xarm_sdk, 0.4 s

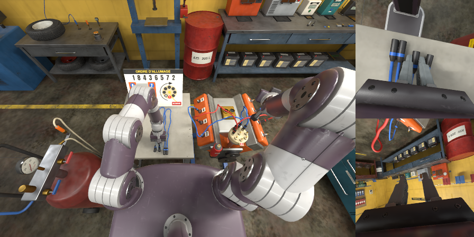R 447 -423 1272, 73 -45 -52, 52 85 0, 34. L 332 121 885, -42 -1 -91, -2 100 0, 15. Base. Head 0 57. Camera 13 -1 1742, 54 0 -84, 0 -100 0
right.set_servo_cartesian([447.1, -422.8, 1272.2, -179.7, 58.9, 148.7])
right.set_gripper_position(307)
left.set_servo_cartesian([332.3, 121.2, 885.1, 180.0, -24.9, -179.1])
left.set_gripper_position(132)
base.move(0.0, 0.0, 0.0)
head.move(0.1, 57.3)

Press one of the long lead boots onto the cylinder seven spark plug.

right.set_servo_cartesian([450.6, -375.7, 1266.4, -179.7, 58.8, 154.5])
right.set_gripper_position(449)
left.set_servo_cartesian([350.0, 126.9, 959.5, 181.8, -20.6, -181.1])
left.set_gripper_position(3)
base.move(-0.1, -0.1, 0.0)
